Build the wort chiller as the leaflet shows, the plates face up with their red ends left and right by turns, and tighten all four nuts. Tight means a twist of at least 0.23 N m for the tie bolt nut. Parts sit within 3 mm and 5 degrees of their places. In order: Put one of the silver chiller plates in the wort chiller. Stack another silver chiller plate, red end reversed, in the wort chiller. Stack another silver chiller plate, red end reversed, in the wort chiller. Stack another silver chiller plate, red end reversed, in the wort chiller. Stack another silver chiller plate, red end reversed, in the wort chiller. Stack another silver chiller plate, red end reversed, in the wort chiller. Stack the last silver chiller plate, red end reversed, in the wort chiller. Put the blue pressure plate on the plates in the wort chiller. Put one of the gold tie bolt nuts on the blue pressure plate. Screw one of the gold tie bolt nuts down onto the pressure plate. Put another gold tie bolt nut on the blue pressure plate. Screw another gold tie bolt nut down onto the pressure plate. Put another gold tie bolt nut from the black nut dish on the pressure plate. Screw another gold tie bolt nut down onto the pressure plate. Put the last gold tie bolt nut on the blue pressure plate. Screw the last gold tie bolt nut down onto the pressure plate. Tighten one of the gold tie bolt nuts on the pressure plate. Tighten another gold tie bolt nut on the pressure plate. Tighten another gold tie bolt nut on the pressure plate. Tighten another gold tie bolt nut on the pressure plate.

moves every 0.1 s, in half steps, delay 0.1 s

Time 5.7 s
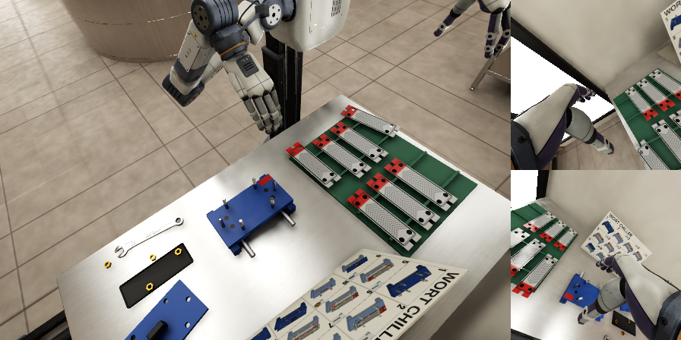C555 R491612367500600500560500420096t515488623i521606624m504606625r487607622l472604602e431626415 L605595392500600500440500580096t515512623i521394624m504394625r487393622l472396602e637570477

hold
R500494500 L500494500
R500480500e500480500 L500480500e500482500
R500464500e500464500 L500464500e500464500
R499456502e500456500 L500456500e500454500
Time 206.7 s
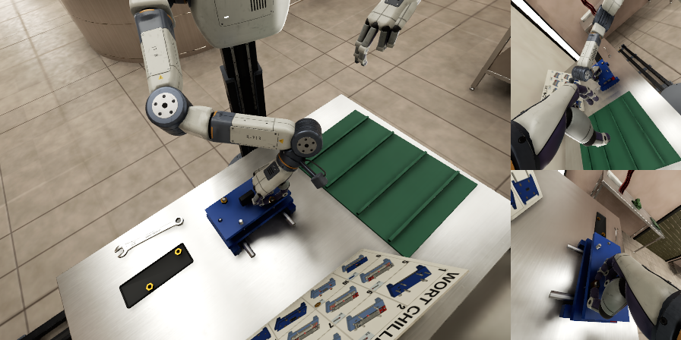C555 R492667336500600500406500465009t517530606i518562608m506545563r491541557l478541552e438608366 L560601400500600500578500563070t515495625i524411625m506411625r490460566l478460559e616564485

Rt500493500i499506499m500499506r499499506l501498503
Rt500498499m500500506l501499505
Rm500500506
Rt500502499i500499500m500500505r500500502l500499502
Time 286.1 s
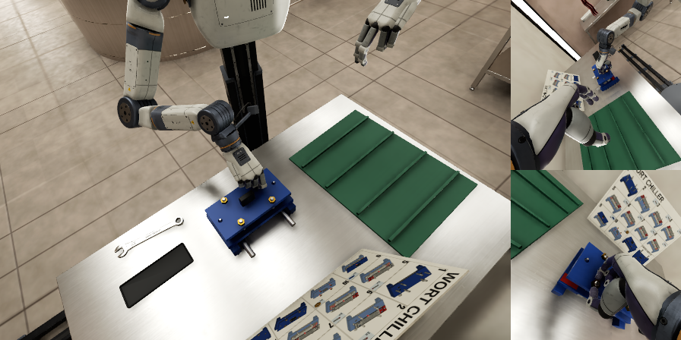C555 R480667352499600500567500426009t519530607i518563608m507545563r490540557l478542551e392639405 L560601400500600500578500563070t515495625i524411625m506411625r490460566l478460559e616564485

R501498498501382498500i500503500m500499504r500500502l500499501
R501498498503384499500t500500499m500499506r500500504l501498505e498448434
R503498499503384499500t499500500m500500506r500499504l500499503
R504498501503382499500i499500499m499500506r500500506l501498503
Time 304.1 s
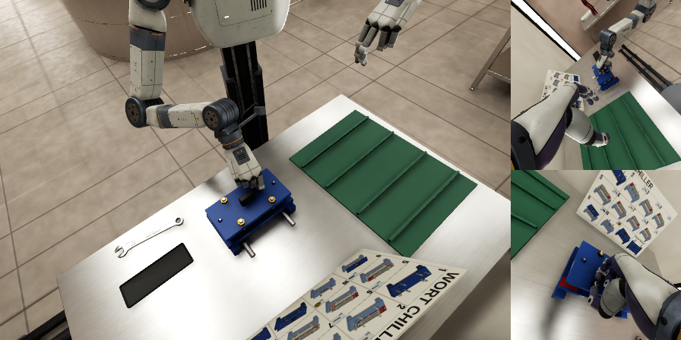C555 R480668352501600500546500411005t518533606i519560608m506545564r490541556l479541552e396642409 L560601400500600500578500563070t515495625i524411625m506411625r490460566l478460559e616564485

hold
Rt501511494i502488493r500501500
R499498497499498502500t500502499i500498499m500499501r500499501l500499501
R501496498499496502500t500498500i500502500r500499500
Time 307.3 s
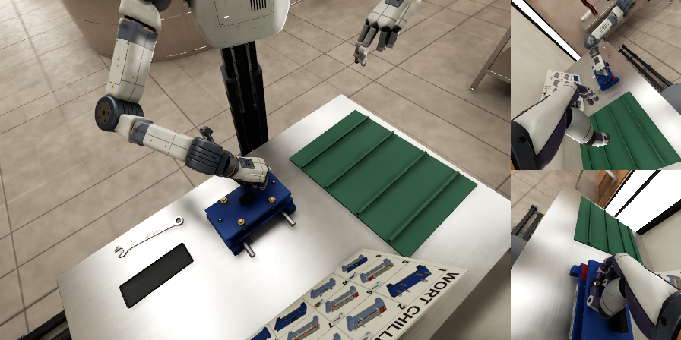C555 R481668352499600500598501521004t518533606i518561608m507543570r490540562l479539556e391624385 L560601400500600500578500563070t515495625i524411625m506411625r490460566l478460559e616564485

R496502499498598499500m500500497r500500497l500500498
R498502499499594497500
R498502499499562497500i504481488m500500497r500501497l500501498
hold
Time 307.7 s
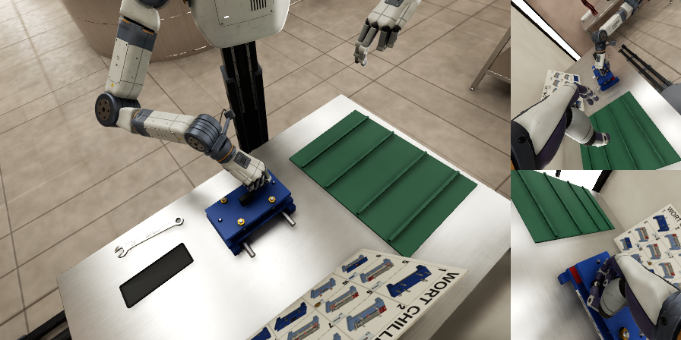C555 R480668352500600500591500457004t518533606i518561609m507543566r491540559l479539554e384628395 L560601400500600500578500563070t515495625i524411625m506411625r490460566l478460559e616564485

R499502497
Rm500501498r499501499l500501498
hold
Rt501509496i502490495m500500499l500500499
Rt499500500i500499500m500499501r501499501l500499501
Rt500498501i500502500
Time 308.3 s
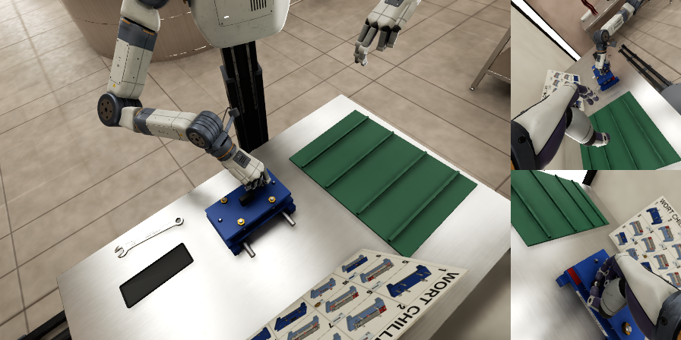C555 R480668352500600500588500453005t518533606i518561609m507544563r490541557l478541551e385630397 L560601400500600500578500563070t515495625i524411625m506411625r490460566l478460559e616564485

Rt500495500i499504500
Rt500493500i499507500m500500503r500500502l501500502
Rt500495500i499507499m500500506r499500504l500500503
Rt500498500m500500506r499499504l500499503
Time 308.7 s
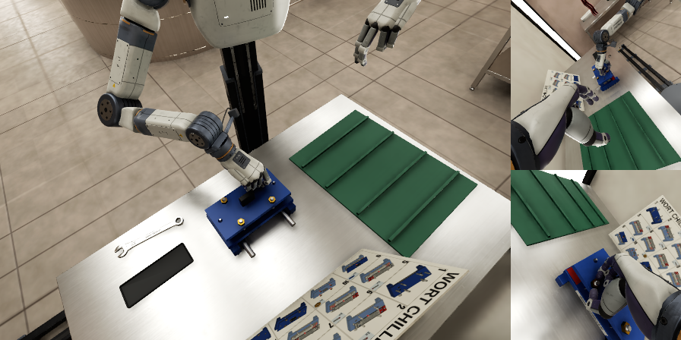C555 R480668352500600500588500453013t518527606i518565608m507543566r491540559l479540553e384630397 L560601400500600500578500563070t515495625i524411625m506411625r490460566l478460559e616564485

Rt500501500m500500506r499500505l501498503
Ri500499500r500500504l501498504
R502500501m500500503r500501503l501500503
R502484501502500501500i500498500r500500502l500500503
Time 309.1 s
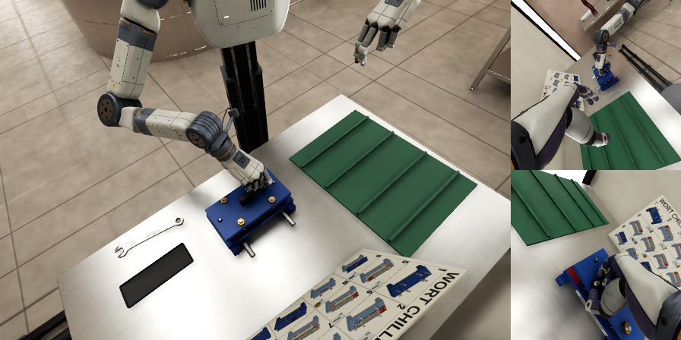C555 R480668352500600500588500453014t518527606i517568607m507543573r490540564l479538558e384630397 L560601400500600500578500563070t515495625i524411625m506411625r490460566l478460559e616564485

R500456500l500501503
R497438484500482500500l500501502
R491442461499448502500l500501500e501456446
R486456441501418503500e511442428
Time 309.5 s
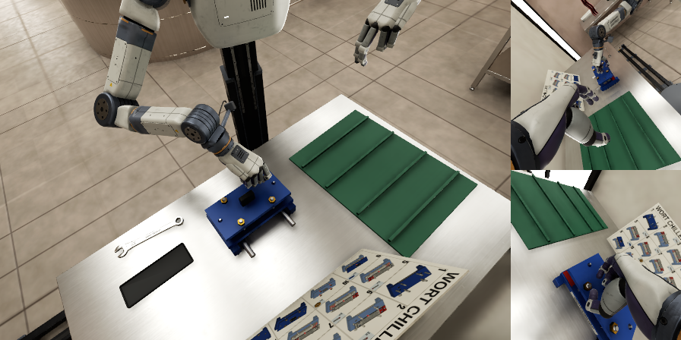C555 R480659350500600500592500461013t518527606i517567607m507543574r490540566l479539561e384627394 L560601400500600500578500563070t515495625i524411625m506411625r490460566l478460559e616564485

R483478429502404501500
R482494425503400499500
R485500424501396498500
R485498424501394498500
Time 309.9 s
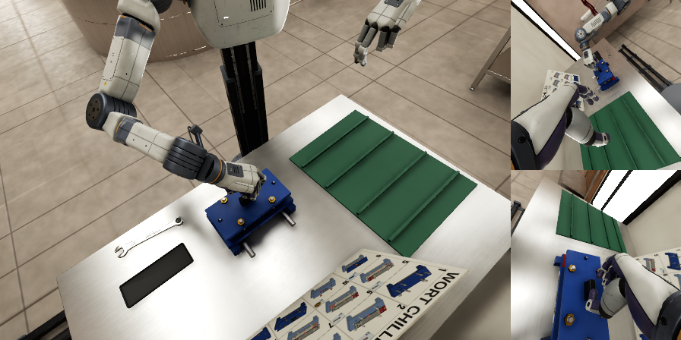C555 R476655336499600500597501525013t517527606i517567607m507543574r490540566l479539560e390617380 L560601400500600500578500563070t515495625i524411625m506411625r490460566l478460559e616564485

R486504428500398500500e612440427
R485514436500408500500
R487526450500428500500
R494544473499460502500
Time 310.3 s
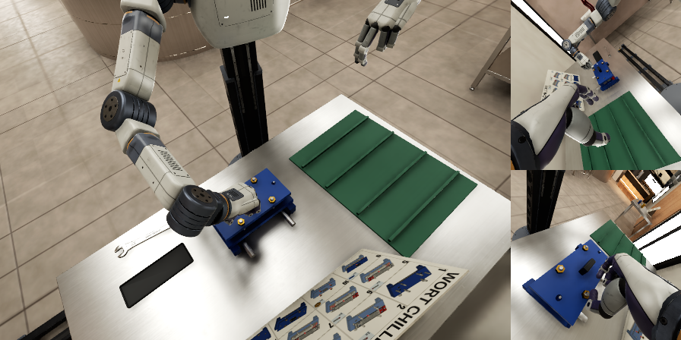C555 R473657322501600501559499581013t517527606i517567607m507543574r490540566l479539560e412607366 L560601400500600500578500563070t515495625i524411625m506411625r490460566l478460559e616564485

R497554491
R496548499497496501500
R497532501
R500516500
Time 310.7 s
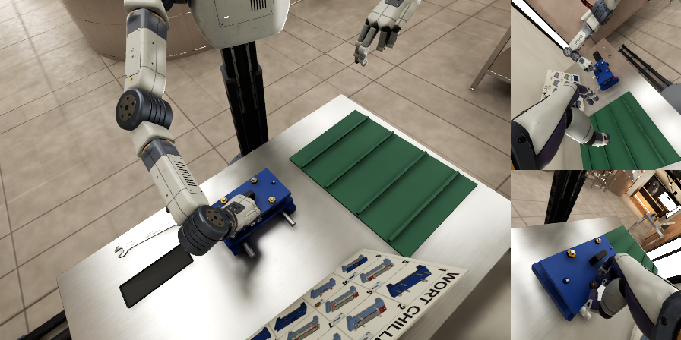C555 R472666320500600500549500587013t517527606i517567607m507543574r490540566l479539560e423605364 L560601400500600500578500563070t515495625i524411625m506411625r490460566l478460559e616564485

R500506500
hold
hold
R500502500500502500500t500504500i500496501
R500504500500504500500t500505500
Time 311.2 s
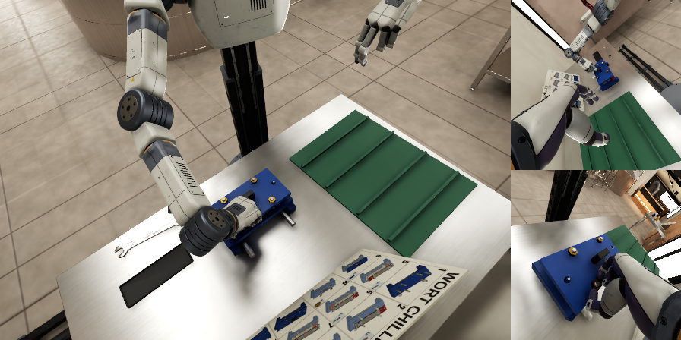C555 R472667320500600500549500587013t517527606i517567607m507543574r490540566l479539560e423606364 L560601400500600500578500563070t515495625i524411625m506411625r490460566l478460559e616564485

R500504500500506500500i501495500
R500500500500506500500i501494500
R500500500500512500500
R500500500500522500500t500500499i500497499
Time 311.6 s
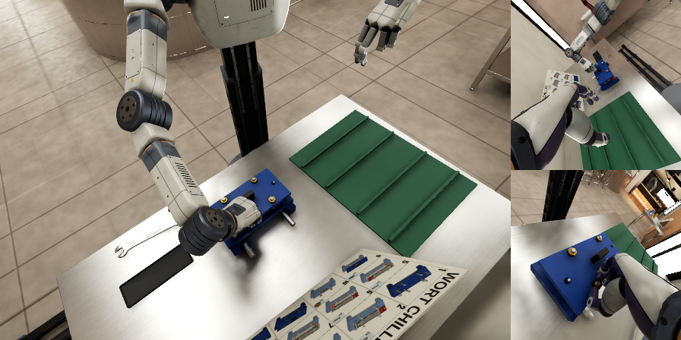C555 R472667320500600500553500585006t517532607i518561608m507543574r490540566l479539560e422606364 L560601400500600500578500563070t515495625i524411625m506411625r490460566l478460559e616564485

R499502497500558500500t501508495i502491494m500500498r500501498l500500498
R497502495500594500500t502515491i503486490m500500497r500500497l501500497
R495502496500616500500t502517491i503484489m500500497r500500497e383542550
R494500498500620500500t502518491i503482489m500500497r500500497l501501497
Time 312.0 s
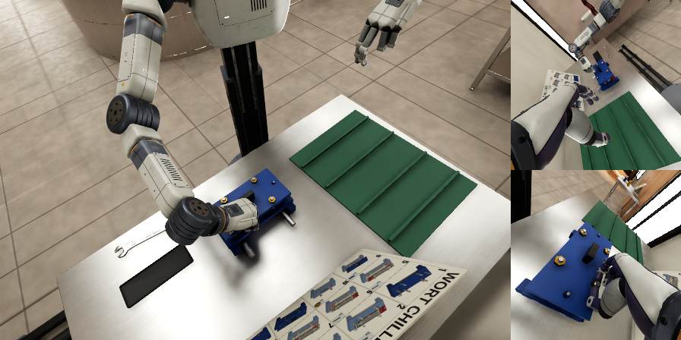C555 R473668320499600500586501552005t518532605i519560608m507543572r490540564l479539558e411612368 L560601400500600500578500563070t515495625i524411625m506411625r490460566l478460559e616564485

R494500500500618500500t501518491m500500497r500500497
R497500501499612497500i503481489m500500497r500500497l500500498e433544563
R498502499499610497500i504481488m500500497r500500497l500500498e475574576
R496502499500610500500e503578575
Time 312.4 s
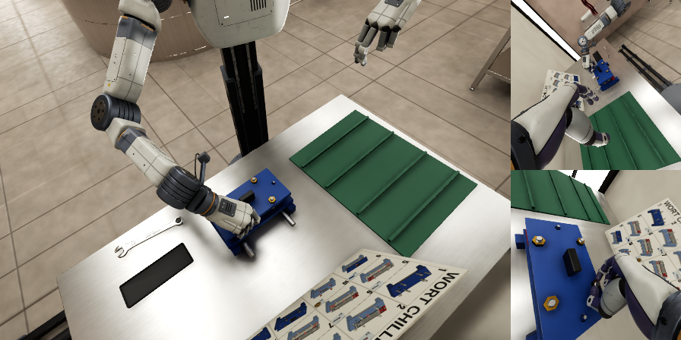C555 R472667320499600500597501474004t518533606i518560608m507543568r490540560l479540555e393619380 L560601400500600500578500563070t515495625i524411625m506411625r490460566l478460559e616564485

R496502499500614500500m500500497r500501497l500501498
R498502499500614500500
R498502499498592499500
R498502499498550499500m500501498r500501499l500501498
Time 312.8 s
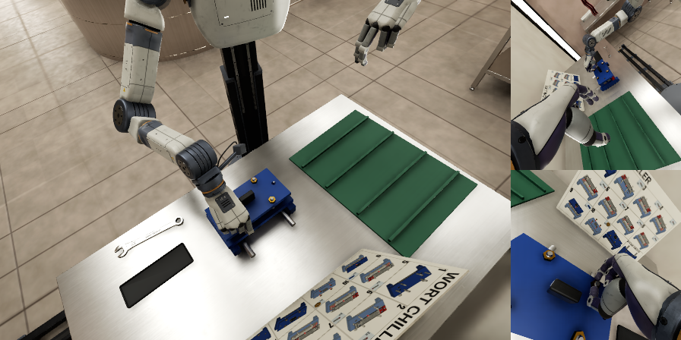C555 R472667320501600501551500414004t518533606i518560608m507543565r490541557l478541552e395632392 L560601400500600500578500563070t515495625i524411625m506411625r490460566l478460559e616564485

hold
hold
Rm500501499r499502499
Rt501514493i503485491r500501500
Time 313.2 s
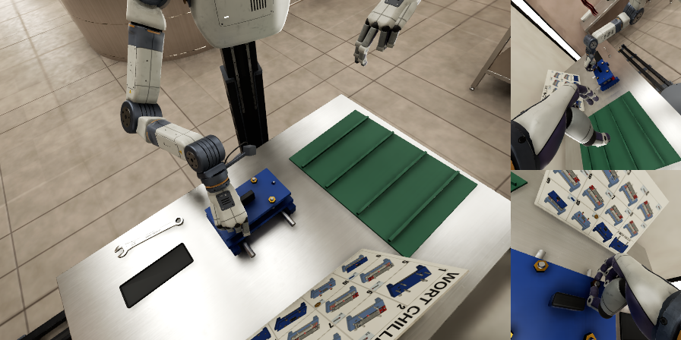C555 R472667320501600500540500408005t518533606i518560609m507544563r490542556l478542551e399635394 L560601400500600500578500563070t515495625i524411625m506411625r490460566l478460559e616564485

R499500497t500505498i501495498
R499498497501498503500t500499500i501501500m500499501r500499500
R499498497500494500500t500497500i500503500r500499500
R501498498500484500500t499495500i499506500
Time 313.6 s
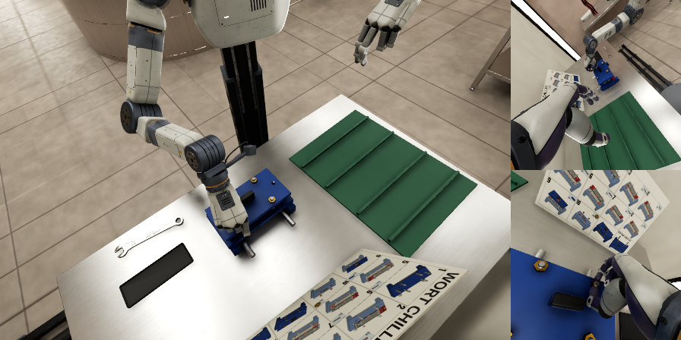C555 R472667320500600500541500409006t519532607i519561609m507544563r490542556l478542551e399635394 L560601400500600500578500563070t515495625i524411625m506411625r490460566l478460559e616564485

R500500500500446500500t499494501i499506499m500499505r500499504l501498502
R502500501502408501500t499497500m500499507l501498506
R501500498500394500500i500501499m500499507r500499507l500499504e472452457
R503498499501390498500t500501499m500501506l500499502e488444446
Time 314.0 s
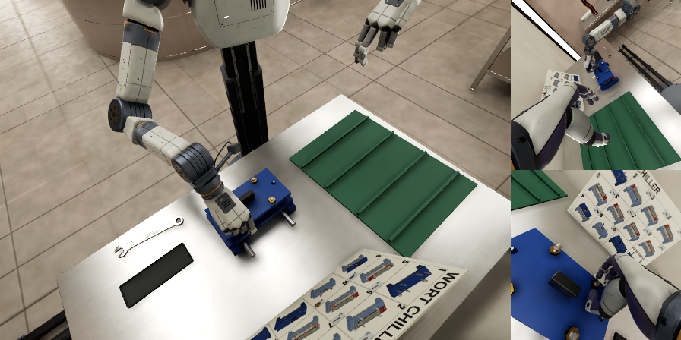C555 R472667320499600501576501435014t518526607i518567608m507543569r490541560l479540555e394630390 L560601400500600500578500563070t515495625i524411625m506411625r490460566l478460559e616564485

R504500501501390498500r500500504l500500502e503434434
R501498498501388498500
R501498498501388498500r500500502l500500502
R504498501501384498500l500500502
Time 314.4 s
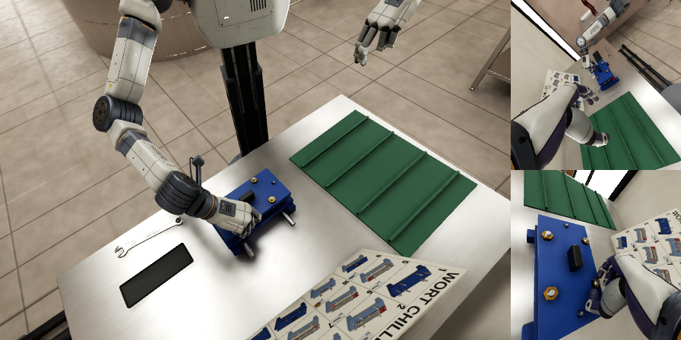C555 R472667320499600500600501505014t518527606i518567607m507544574r490541565l478540557e395618378 L560601400500600500578500563070t515495625i524411625m506411625r490460566l478460559e616565485

R503498503503380499500
R503498503502382501500
R503496503502416501500l501500501
R501498503502460501500
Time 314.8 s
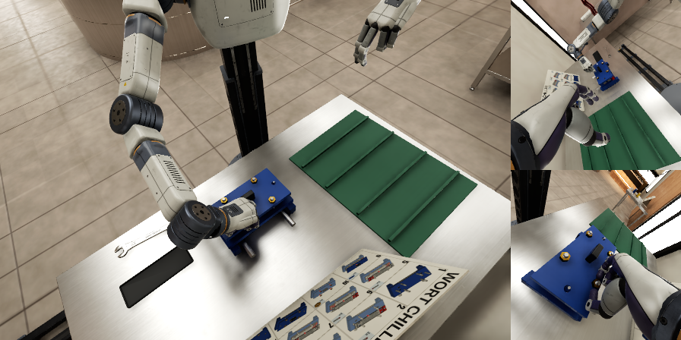C555 R472667320500600500566500576014t518527606i518567607m507544574r490540566l478540559e414611367 L560601400500600500578500563070t515495625i524411625m506411625r490460566l478460559e616565485

R499500502
hold
hold
R500502500t500505500i500495500
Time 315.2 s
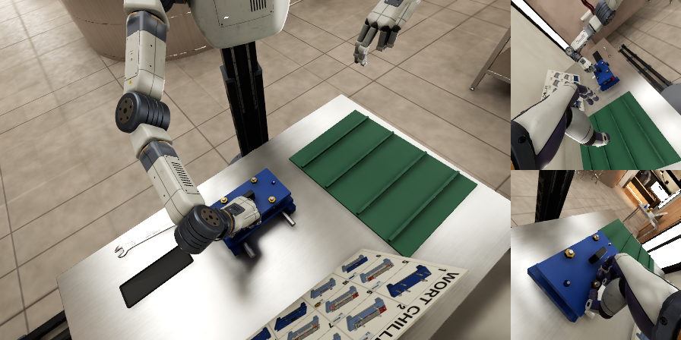C555 R472667320500600500558500581014t518527606i518567607m507544574r490540566l479540559e420608365 L559601400500600500578500563070t515495625i524411625m506411625r490460566l478460559e616565485

R500504500499502502500
R500504500499504502500i501495500
R500502500500508500500i501495500
R500500500500512500500i500500501
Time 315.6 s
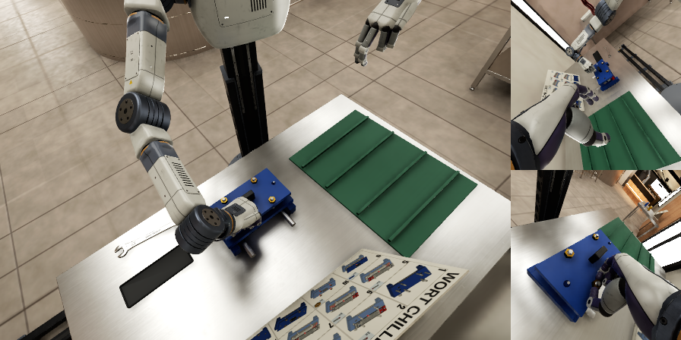C555 R472668320499600500560500580007t518532606i518562608m507544574r490540566l479540559e420608365 L560601400500600500578500563070t515495625i524411625m506411625r490460566l478460559e616565485

R498500499500522500500t500503498i500495497m500500499r500500499l500500499
R499502497500550500500t501511494i502488493m500500497r500500497l500500497e443520519
R499502497498582499500t502516491i504483489
R497500497498598499500m500500497r500500497l500500498
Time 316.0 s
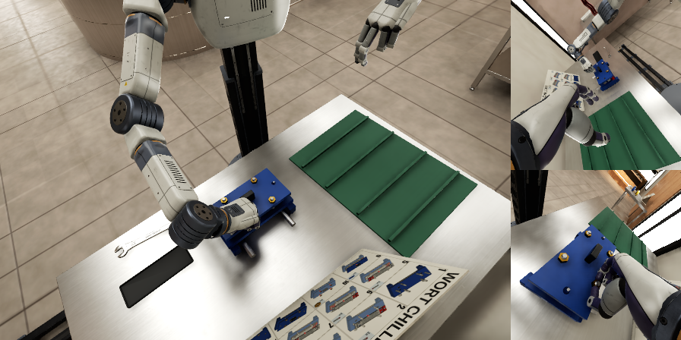C555 R473668320499600500578501563005t518533605i518561607m507544572r490540564l479540557e415611367 L560602400500600500578500563070t515495625i524411625m506411625r490460566l478460559e616565485

R496500499501602498500t502518491i504481490m500500497r500500497l500500498
R497502497501604498500i504481489m500500497l501501498
R496502499500604500500m500500497r500500497l501501498
R496504499498602499500m500500497l500501498
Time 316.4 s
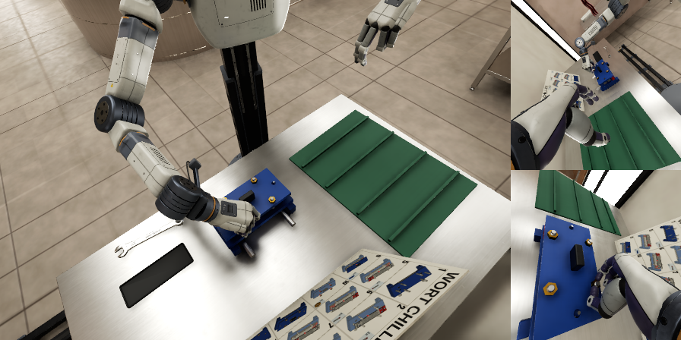C555 R472668320499600501600501497005t518533606i518561608m507544568r491540561l479540555e397618377 L560601400500600500578500563070t515495625i524411625m506411625r490460566l478460559e616565485

R496504499499596497500m500500497r499500497l500500498
R498502499499564497500
R499502497501528498500m500501497r500501498l500501498
hold
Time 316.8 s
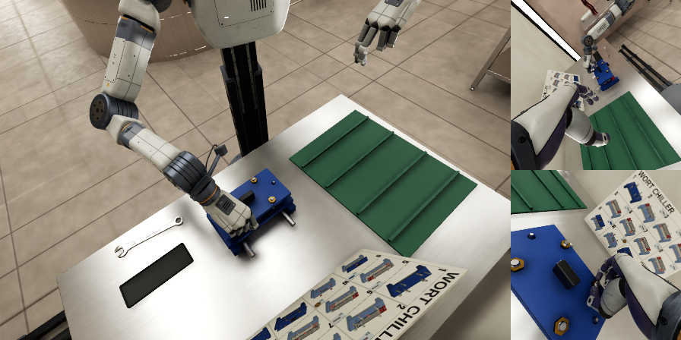C555 R472668320500600500584500446005t518533606i518560608m507544565r490540558l479541552e388621384 L560601400500600500578500563070t515495625i524411625m506411625r490460566l478460559e616565485

hold
Rt501515493i503485491r500501499
Rt500506497i501494497r499500500
R499502497499500502500t500499500i500501500m500500501r500499500
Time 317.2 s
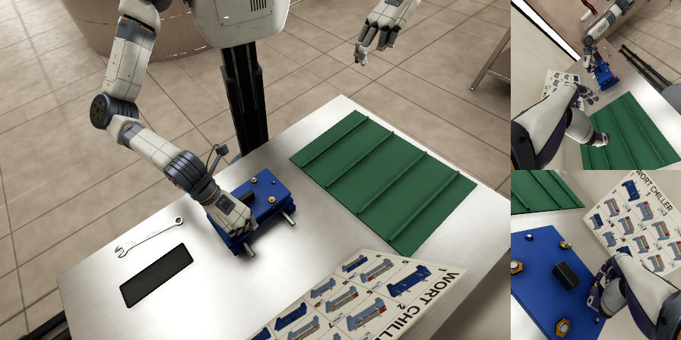C555 R472668320501600500583500445005t518533606i518560608m507545563r490541557l478542551e388622384 L560601400500600500578500563070t515495625i524411625m506411625r490460566l478460559e616565485

Rt500496501i500503500
Rt500494501i500505500
Rt499494500i499507500m500499504r500500503l500498502
Rt499497500i499506500m500500506r500499504l501497503
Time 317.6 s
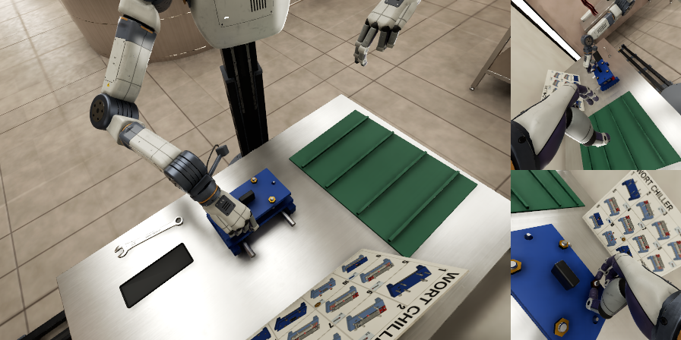C555 R472668320500600500583500445012t518528607i518564608m507545564r491540557l478542551e388622384 L560601400500600500578500563070t515495625i524411625m506411625r490460566l478460559e616565485

Ri499505500m499500506r500500507l500498505
Rt500501500i500501500m499500506
Ri500499500m500499505l500500502
R500496500i500498500r499500502l500500502
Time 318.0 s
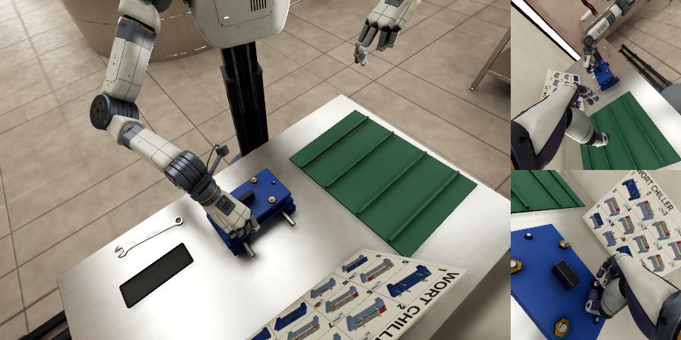C555 R472668320500600500583500445016t517526607i517569608m506544572r491540564l478539556e389622384 L560601400500600500578500563070t515495625i524411625m506411625r490460566l478460559e616565485

R500474500
R497446503l500500502
R479436527500502500500r500500501
R459444554500504500500l501500501e434470521
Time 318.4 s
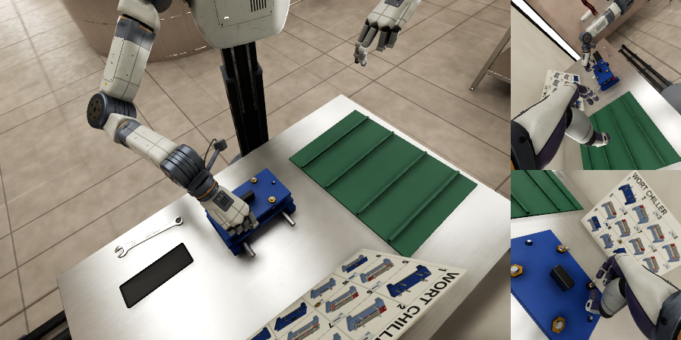C555 R472661320500600500583500445014t517527607i517567608m507544574r490540565l478539558e388620383 L560601400500600500578500563070t515495625i524411625m506411625r490460566l478460559e616565485

R442474576500504500500
R436504582501504498500
R456536559503504499500l500500501
R481554525
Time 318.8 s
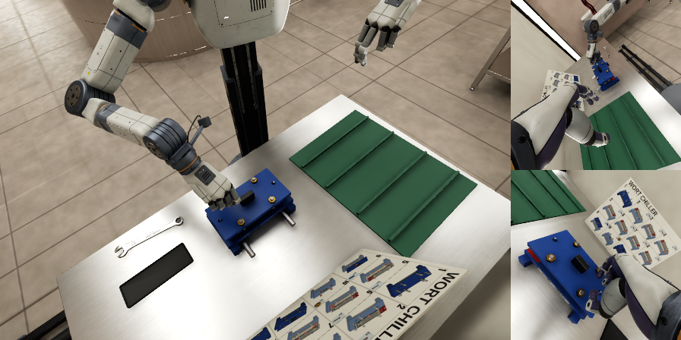C555 R460657335500600500581499442014t517527607i517567608m507544574r490540566l479539559e373615391 L560601400500600500578500563070t515495625i524411625m506411625r490460566l478460559e616565485

R499554504
R501542498
R501522498
R499508502
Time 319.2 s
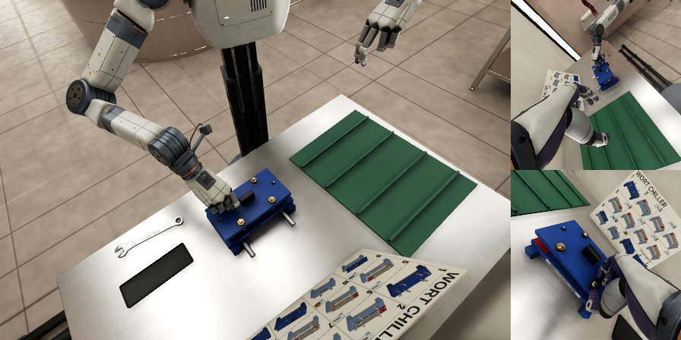C555 R459667336500600501581500442014t517527607i517567608m507544574r490540566l479539560e371617395 L560602400500600500578500563070t515495625i524411625m506411625r490460566l478460559e616565485

hold
hold
hold
R501502498t500505500i500495500
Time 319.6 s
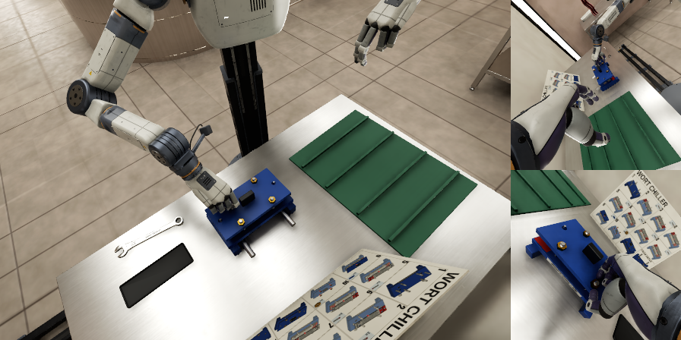C555 R459667337500600500581500442014t517527607i517567608m507544574r490540566l479539560e371617395 L560601400500600500578500563070t515495625i524411625m506411625r490460566l478460559e616565485

R500504500500502500500
R499502502500506500500i500495500
R499500502500508500500i501495500
R500500500500512500500i501495500
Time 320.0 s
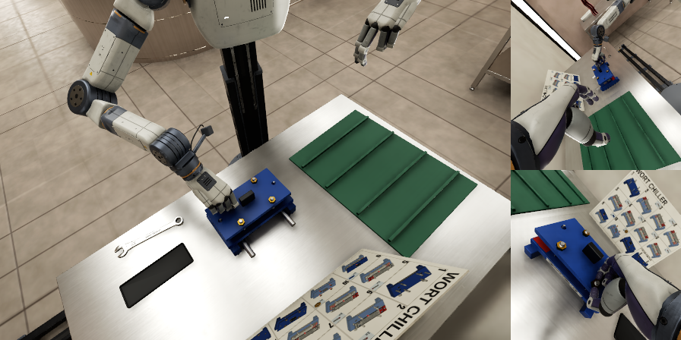C555 R459668337500600501580500440007t517532607i518562608m507544574r490540566l479539560e371617396 L560601400500600500578500563070t515495625i524411625m506411625r490460566l478460559e616565485

R500500500500522500500t500502499i500500499
R498502499499552502500t501502498i501496497l500500499
R497502501499584502500t502509495i502489494m500500497r500500497l500500498
R499500502500604500500t502515491i503483490l501500497
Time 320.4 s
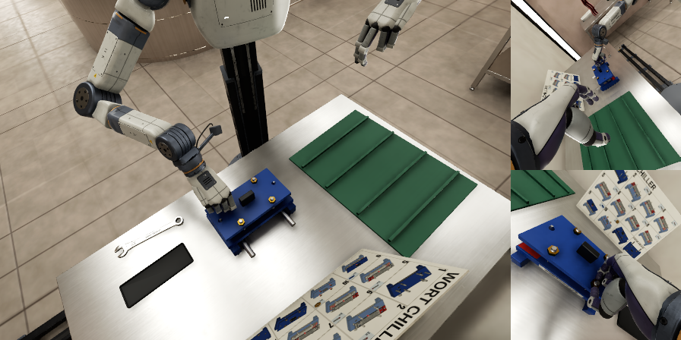C555 R459668337500600501562501421006t517532606i518561608m507544574r490540566l478539559e372621398 L560601400500600500578500563070t515495625i524411625m506411625r490460566l478460559e616565485

R499500502500610500500t502517491i503482489m500500497r500500497
R501500503500612500500t501518491i503481489m500500497r500500497l501501497
R504500501499612502500t501518490m500500497r500500497
R504500501499614502500m500500497r500500497l500500498
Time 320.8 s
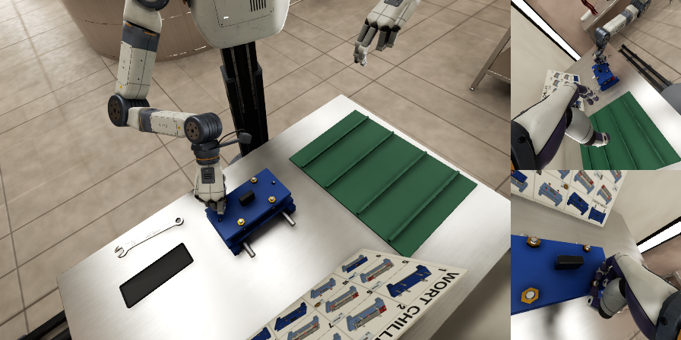C555 R458668337501600500490500401005t518532606i519560608m507544569r490540562l479540556e387635403 L560601400500600500578500563070t515495625i524411625m506411625r490460566l478460559e616565485

R503500499499610502500t502519489m500500497r500501497l500500498
R503500499500592500500
R504500495500570500500m500500497r500501497l500501498e615526522
R502500494502556501500e636530553
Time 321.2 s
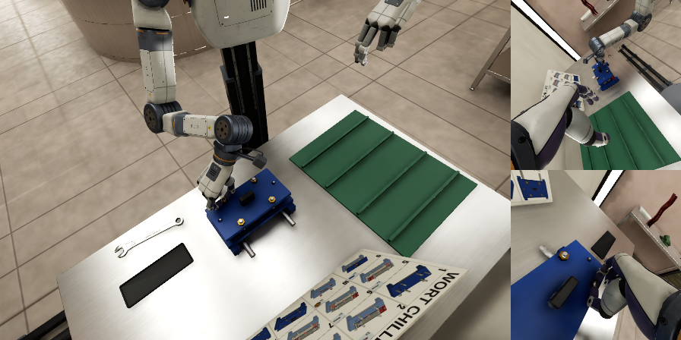C555 R459667338501600499428500430005t517532607i518559609m507544566r490541559l479540553e411644403 L560601400500600500578500563070t515495625i524411625m506411625r490460566l478460559e616565485

R502502494502552501500e645520558
R501502496501540503500m500501498r500501499l500501499e608506537
hold
hold
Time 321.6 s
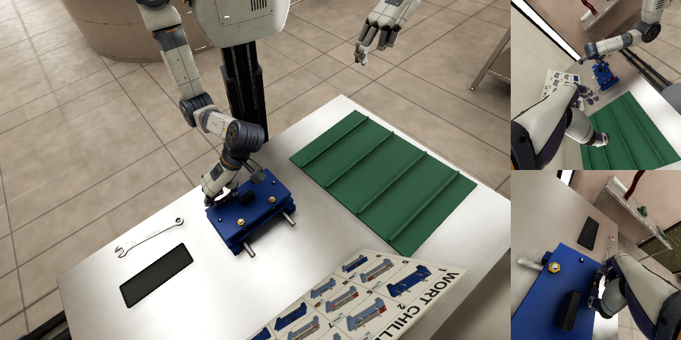C555 R459667338500600500410500456005t517532607i518560609m507544563r490541557l478541552e436648413 L560601400500600500578500563070t515495625i524411625m506411625r490460566l478460559e616564485

Rr499502499
hold
Rt502513493i503487492r500501500
R500500494t500504498i500496498r501499500
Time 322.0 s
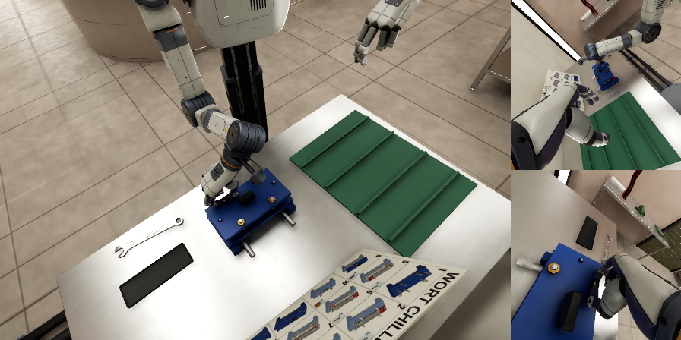C555 R459667338500600500410499457005t517532607i519559609m507545563r490543556l478541551e437648413 L560601400500600500578500563070t515495625i524411625m506411625r490460566l478460559e616564485

R500498494501496498500t500499500i498501500
R500498494501492498500t501496500i496504500r500499500
R497498495500480500500t501494500i499507499m500500501r500499501
R497500495500440500500t500493501i498507499m500499505r500498503l500500503
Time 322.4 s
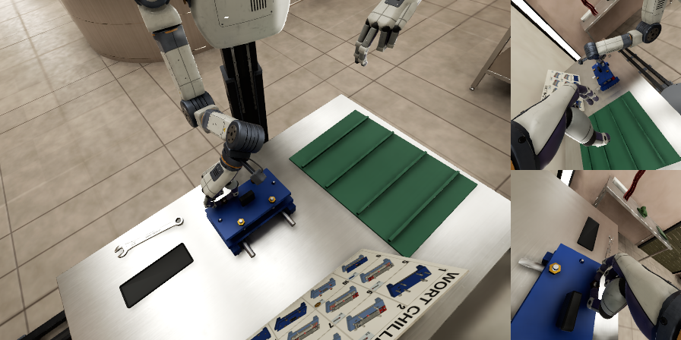C555 R459667337500600499412500453009t517529607i519562609m507545563r490542556l478541551e437648413 L560601400500600500578500563070t515495625i524411625m506411625r490460566l478460559e616565485

R499500497502402501500t500496500m500498507r500499506l500499503
R500500500500380500500t500501499i499501500m500499507l501498506e374506520
R500500500500376500500m500500506r500500503
R500500500501374498500r500500502l500500503
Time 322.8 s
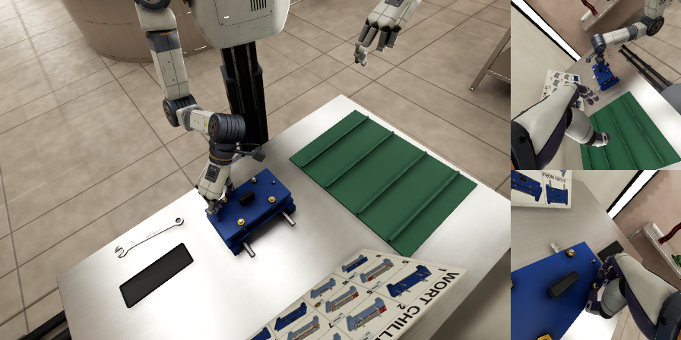C555 R459667337500600500459500409015t517526607i517567608m507543570r490540562l479540556e421650416 L560601400500600500578500563070t515495625i524411625m506411625r490460566l478460559e616565485

R503500499501376498500m500500503r500500502l500500502e362460485
R503498499501378498500
R503498499501378498500r500500502
R503498499501376496500
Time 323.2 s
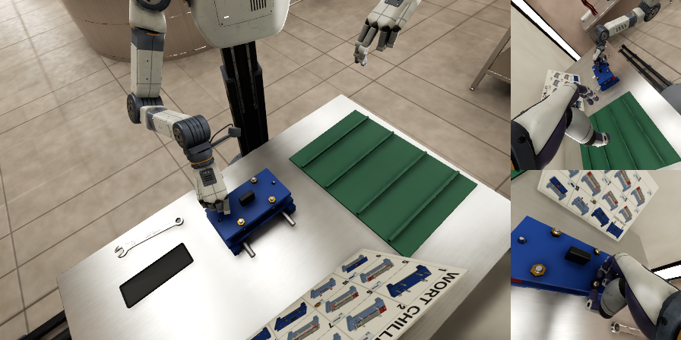C555 R459667337498600501543501410013t517527606i517567608m507543574r491540564l479539559e394643414 L560601400500600500578500563070t515495625i524411625m506411625r490460566l478460559e616564485

R501498498499388496500
R499496497499430496500
hold
R502500501501494498500
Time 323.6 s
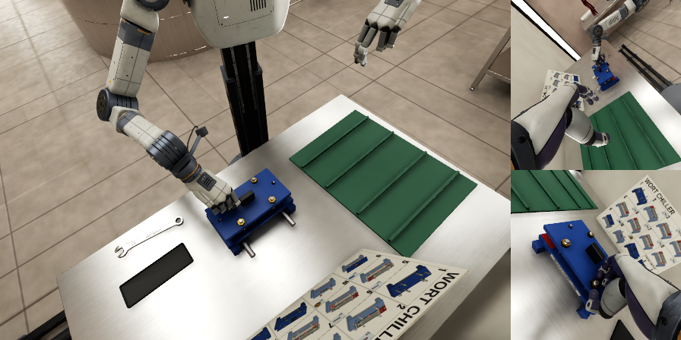C555 R459667337499600500588501452013t517527606i517567608m507543574r491540565l479539559e380631403 L560601400500600500578500563070t515495625i524411625m506411625r490460566l478460559e616564485

R500500500
Rt500501500i500498500
Rt500505500i500495500
R500504500500502500500i500495500
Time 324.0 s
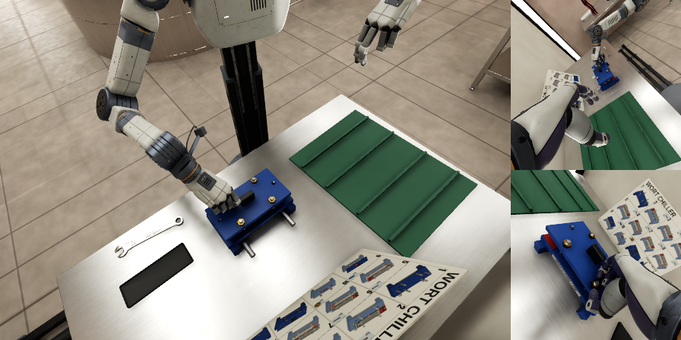C555 R459667337500600500588500453012t517528606i517566608m507543574r491540565l479539559e380630403 L560601400500600500578500563070t515495625i524411625m506411625r490460566l478460559e616564485

R500504500500504500500i501495500
R500502500500506500500i501494500
R500500500500510500500t500501500i500500499
R500502500500516500500t501501498i501496497
